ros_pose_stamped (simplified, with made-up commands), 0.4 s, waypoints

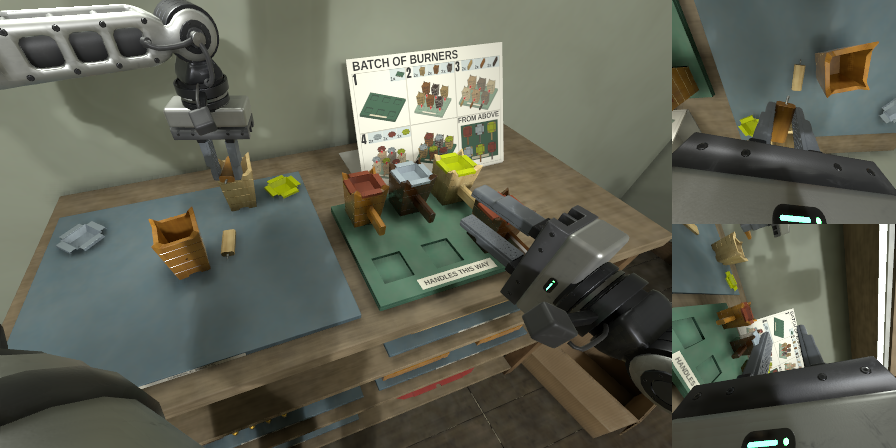R 428 5 1093, 56 83 -1, 2 -1 100, 36. L 419 396 1032, 0 1 -100, -48 88 1, 24. Base. Head 26 45. Camera 113 37 1339, 63 32 -71, 45 -90 0
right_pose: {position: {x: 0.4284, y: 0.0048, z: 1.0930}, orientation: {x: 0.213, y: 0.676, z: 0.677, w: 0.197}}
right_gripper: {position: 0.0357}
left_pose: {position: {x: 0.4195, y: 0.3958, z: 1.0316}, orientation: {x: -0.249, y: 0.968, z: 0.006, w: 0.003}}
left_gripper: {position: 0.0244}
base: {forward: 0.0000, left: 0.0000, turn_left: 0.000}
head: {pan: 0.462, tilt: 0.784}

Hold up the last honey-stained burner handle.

right_pose: {position: {x: 0.4272, y: 0.0071, z: 1.0945}, orientation: {x: 0.207, y: 0.679, z: 0.674, w: 0.202}}
left_pose: {position: {x: 0.4268, y: 0.3017, z: 1.0789}, orientation: {x: 0.176, y: 0.984, z: 0.005, w: -0.002}}
left_gripper: {position: 0.0000}
